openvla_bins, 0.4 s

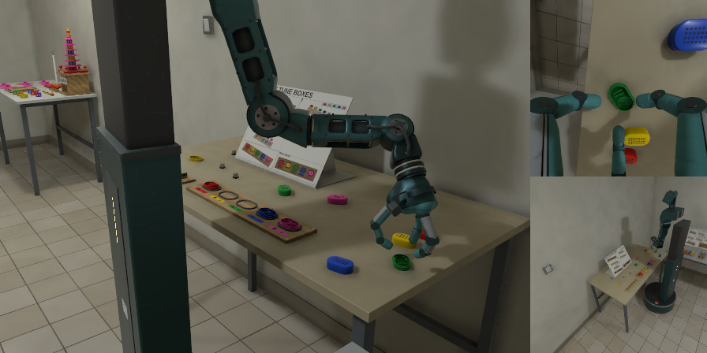R 296 150 974, 0 95 33, -38 -30 88, 55, tips 0 -36 141, 31 18 141, -31 18 141. Base. Camera 495, 0 -95 -32

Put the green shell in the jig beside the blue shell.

128 144 134 128 128 128 95 128 128 128 128 128 128 128 128 128 128 128 128
